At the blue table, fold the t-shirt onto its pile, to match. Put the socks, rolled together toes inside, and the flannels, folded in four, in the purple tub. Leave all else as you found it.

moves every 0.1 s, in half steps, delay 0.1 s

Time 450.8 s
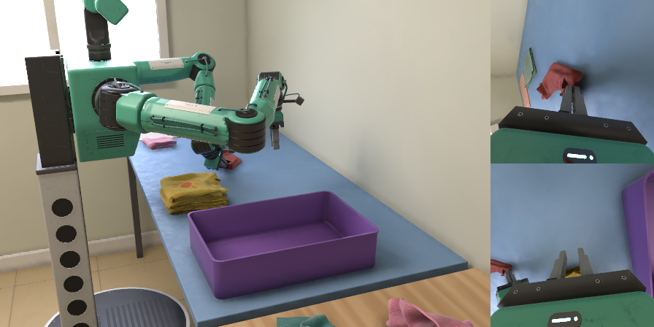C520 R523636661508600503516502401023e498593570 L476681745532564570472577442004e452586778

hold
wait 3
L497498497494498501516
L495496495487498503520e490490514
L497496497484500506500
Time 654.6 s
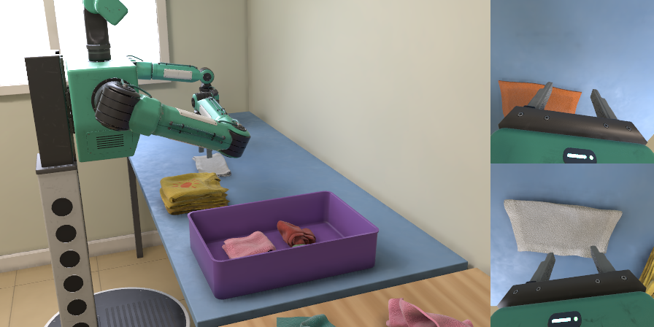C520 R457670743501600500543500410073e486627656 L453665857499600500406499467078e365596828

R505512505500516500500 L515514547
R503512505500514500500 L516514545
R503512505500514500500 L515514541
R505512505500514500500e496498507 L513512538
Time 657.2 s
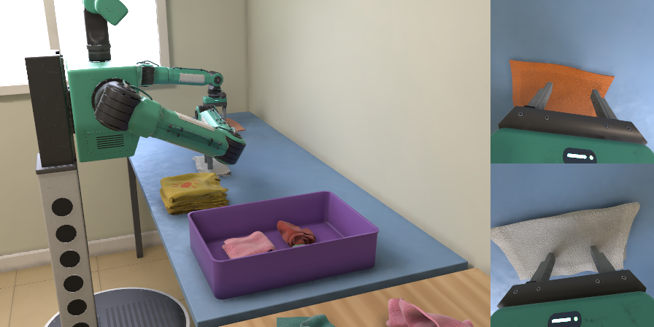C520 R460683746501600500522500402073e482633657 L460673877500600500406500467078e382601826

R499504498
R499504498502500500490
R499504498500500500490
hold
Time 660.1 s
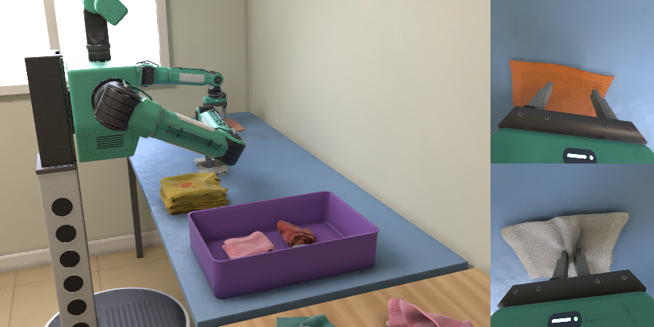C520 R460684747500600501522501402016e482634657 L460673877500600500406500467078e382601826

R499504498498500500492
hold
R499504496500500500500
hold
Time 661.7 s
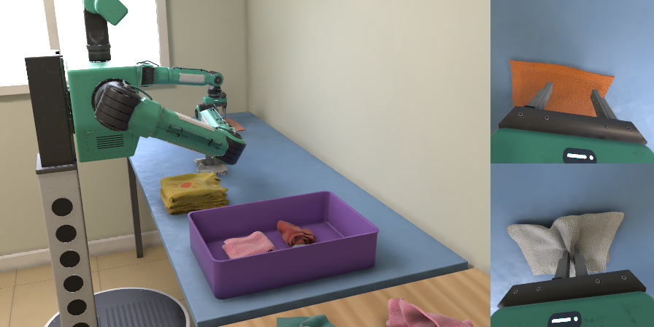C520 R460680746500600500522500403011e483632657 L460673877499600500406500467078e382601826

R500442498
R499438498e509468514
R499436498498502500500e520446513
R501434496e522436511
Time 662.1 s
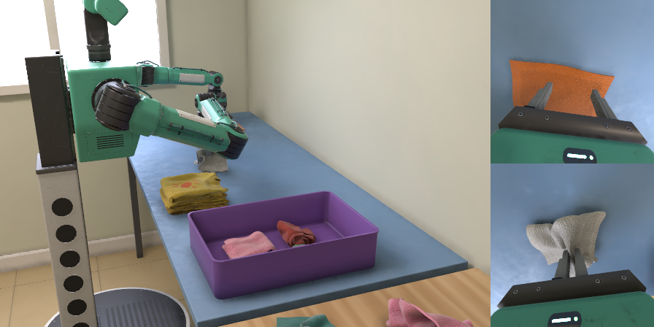C520 R460668747500600500522500402011e486624659 L460673877500600500406500467078e382601826

R504434493e526428504
R505436487500502502500e523438499
R506438483500504502500e520448494
R507442479500504500500e521442491
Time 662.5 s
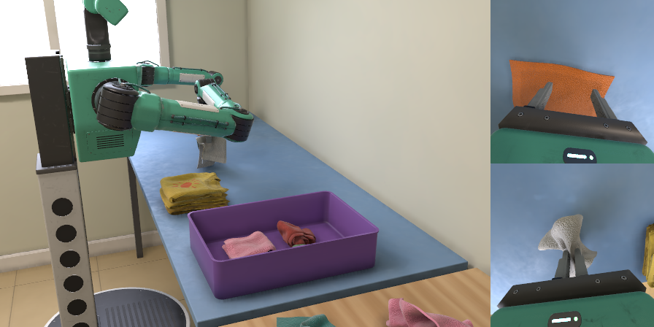C520 R461654745500600499521499402011e491611659 L460673877499600500406500467078e382601826

R508446475500504500500e519448488
R510452476500504500500e513466489
R507460479e513462487
R507468481500502500500e513454487
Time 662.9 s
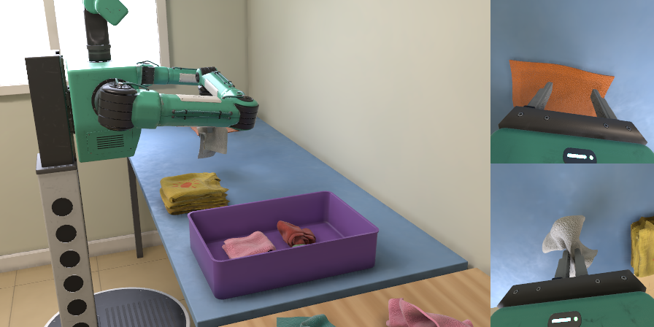C520 R463643741500600500519500402011e495600655 L460672877500600500406500467078e382601826

R503480486e508468492
R501492494500502500500e499492504
Re497504505
hold
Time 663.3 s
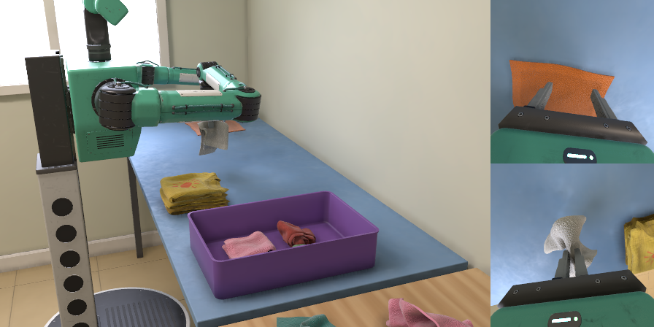C520 R464639739500600499518499402011e496597654 L460673877500600500406500467078e382601826

R499498498500502500500
hold
hold
hold
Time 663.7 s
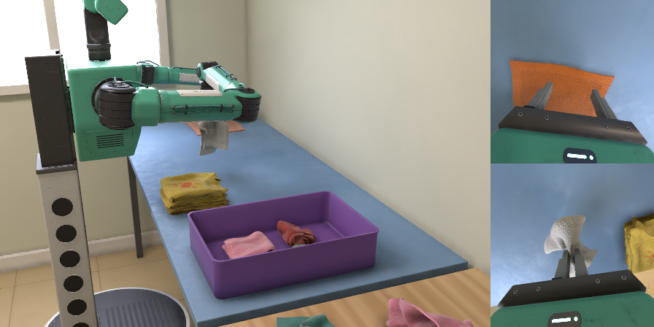C520 R464639739500600499517499402011e496597654 L460673877500600500406500467078e382600826

hold
hold
hold
hold
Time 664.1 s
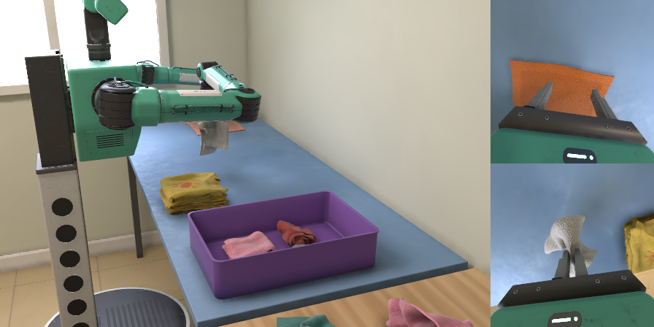C520 R464639739500600499517499402011e496597654 L460673877499600500406500467078e382600826

hold
hold
hold
hold
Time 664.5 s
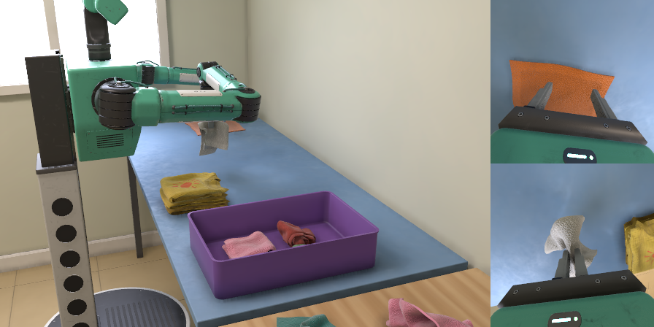C520 R464639739500600499517499402011e496597654 L460673877500600500406500467078e382600826

hold
hold
hold
hold
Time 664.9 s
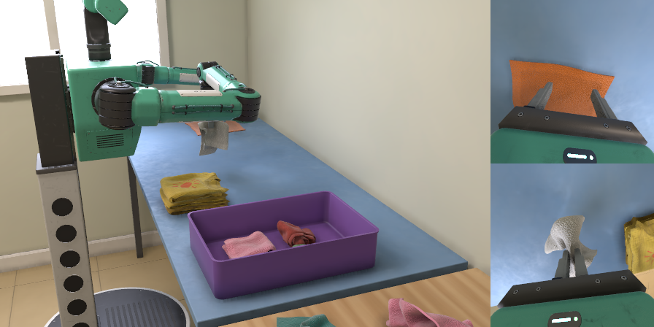C520 R464640739500600499517499402011e496597654 L460673877500600500406500467078e382600826

hold
hold
hold
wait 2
R504492484500504500500
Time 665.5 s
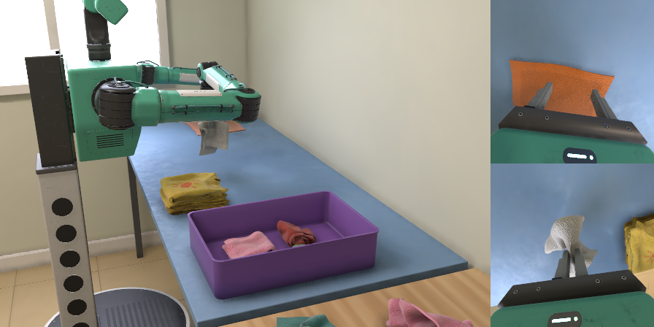C520 R464640739500600499517499402011e496597654 L460673877500600500406500467078e382600826

R507484471500508500500
R511480464500508500500
R511480462500508500500
R512480460500510500500e513488470
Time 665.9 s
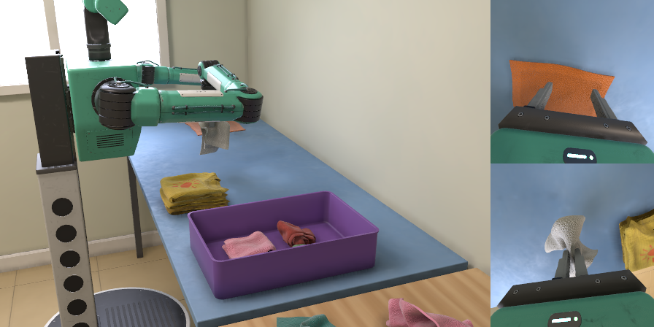C520 R466637733500600499513499401011e499596648 L460673877499600500406500467078e382600826

R512480458500512500500e518468461
R513478456500512500500e516460461
R513476454500512500500e514472458
R514476450500512500500e515480456
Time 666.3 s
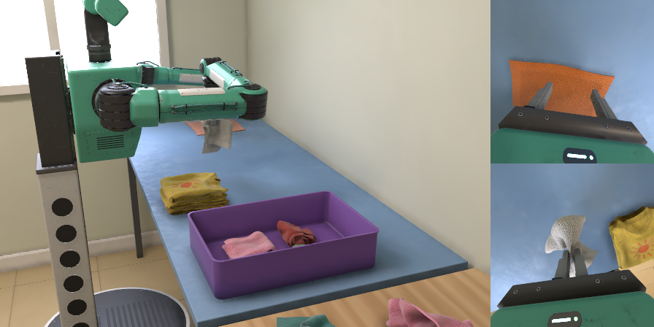C520 R469632724500600500505500400011e503589638 L460672877500600500406500467078e382600826

R516480448500512500500e511494453
R519476447500512500500e511490453
R515476444498514500500e510492451
R516478442500514500500e508496449
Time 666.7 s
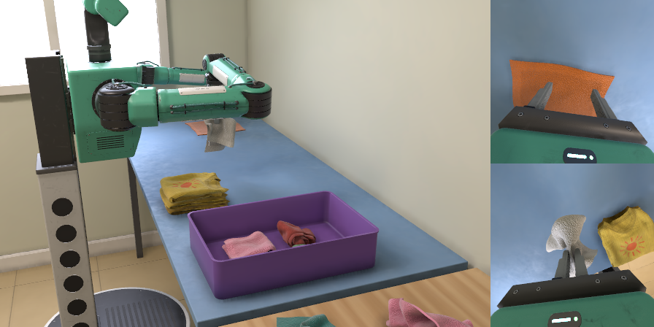C520 R473628713500600500497500400011e505587627 L460672877499600500406500467078e382601826

R518480443500514500500e509478438
R521482439500516500500e505458435 Le509504498
R519484437500516500500e502466433
R520488435500516500500
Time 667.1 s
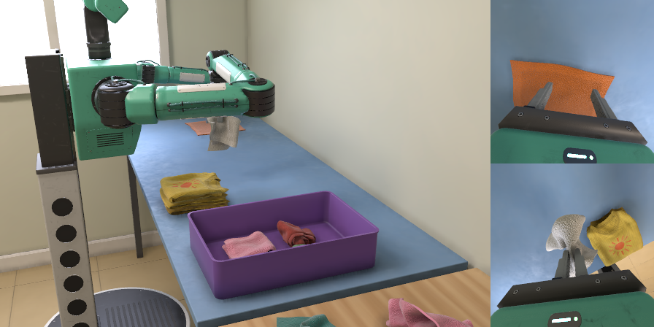C520 R477624701500600500486500401011e507581612 L460673877499600500406500467078e382601826

R520486433500516502500
R519490430498518501500
R519492429498520501500
R518492426498522501500
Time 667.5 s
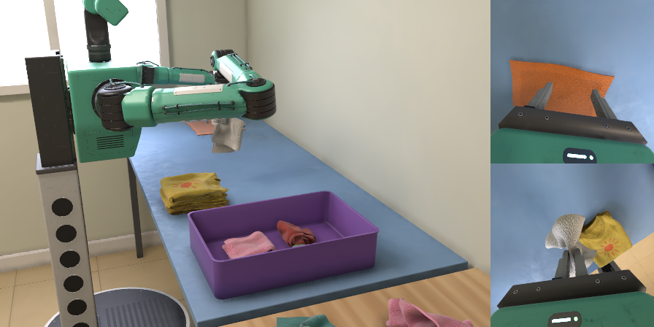C520 R481622686499600499474499403011e506580596 L460673877499600500406500467078e382601826

R516492424498522501500
R514492423498520500500
R515492421500520500500
R513492419500522502500
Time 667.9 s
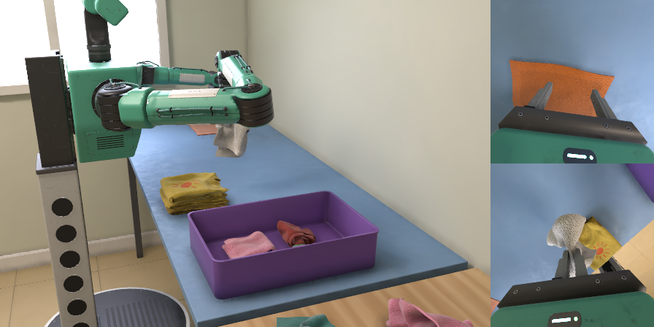C520 R485620670499600499460498408011e501581579 L460673877500600500406500467078e382601826

R512492416498522501500
R510494416498522501500
R510494416498522501500e458496418
R508494414498522501500
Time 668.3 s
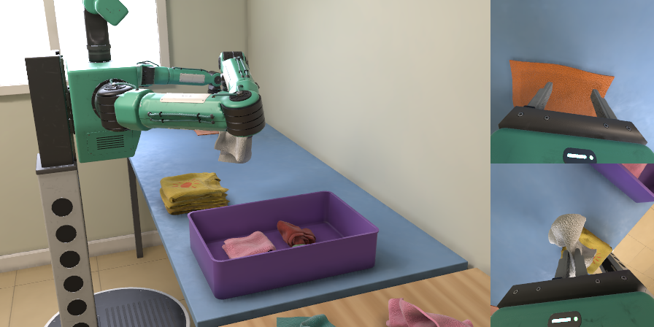C520 R488619652497600498446497416011e493581560 L460673877499600500406500467078e382601826

R508494414498522501500
R508494414498522501500
R507496419498522501500
R504496450500514500500
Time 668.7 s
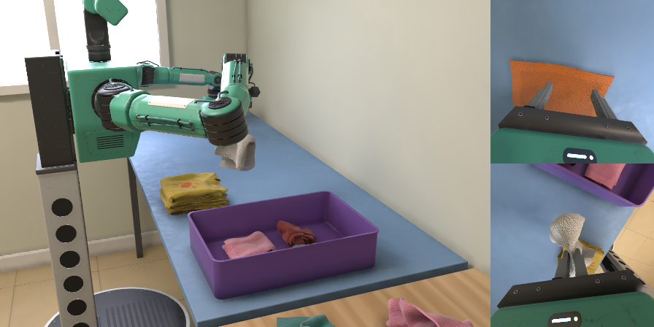C520 R490618634496600498433495426010e481582544 L460673877500600500406500467078e382601826

R500498482
hold
hold
R498498500500502500500
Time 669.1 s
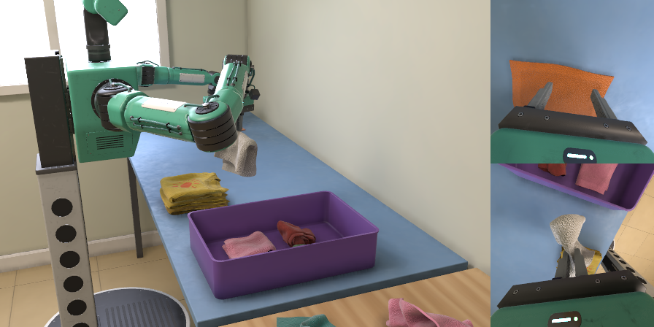C520 R490618630496600498431495428010e479582542 L460673877499600500406500467078e383601826

hold
hold
hold
hold
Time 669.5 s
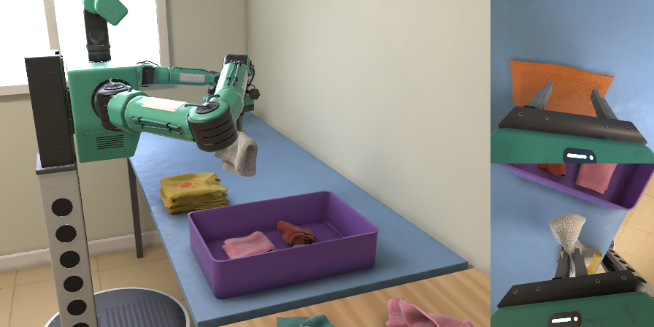C520 R490618630495600498431495428010e479582542 L460672877500600500406500467078e383601826

hold
hold
hold
R501498461500510500500
